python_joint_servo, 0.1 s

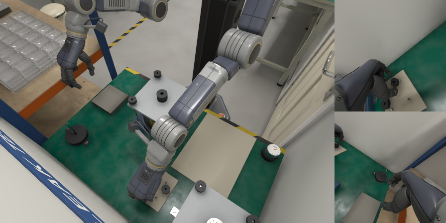R joints -15 18 24 95 3 -76 -8, 535 -205 174, 0 9 -100, 100 -1 0, 52, tips 15 13 125, 24 80 126, 6 80 125, -10 40 66, -22 39 60. L joints 0 46 -13 28 6 -37 6, 691 156 44, 0 0 -100, -100 5 0, 24, tips 15 -20 125, 15 -74 126, 6 -44 74, -10 -40 66, -21 -39 60. Torso joints 719. Base. Camera 761 305 691, -44 -32 -84, -56 83 -2
right.servo_j([-0.256, 0.323, 0.415, 1.663, 0.045, -1.329, -0.139])
right.gripper.move(0.052)
right.move_thumb(0.015, 0.013, 0.125)
right.move_index(0.024, 0.080, 0.126)
right.move_middle(0.006, 0.080, 0.125)
right.move_ring(-0.010, 0.040, 0.066)
right.move_little(-0.022, 0.039, 0.060)
left.servo_j([-0.003, 0.808, -0.232, 0.489, 0.107, -0.638, 0.106])
left.gripper.move(0.024)
left.move_thumb(0.015, -0.020, 0.125)
left.move_index(0.015, -0.074, 0.126)
left.move_middle(0.006, -0.044, 0.074)
left.move_ring(-0.010, -0.040, 0.066)
left.move_little(-0.021, -0.039, 0.060)
torso.move(0.719)
base.move(0.000, 0.000, 0.000)

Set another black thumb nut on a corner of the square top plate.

right.move_index(0.024, 0.081, 0.125)
right.move_middle(0.006, 0.081, 0.126)
right.move_ring(-0.010, 0.040, 0.065)
right.move_little(-0.021, 0.039, 0.060)
left.servo_j([-0.011, 0.826, -0.229, 0.418, 0.113, -0.586, 0.101])
left.move_thumb(0.015, -0.019, 0.125)
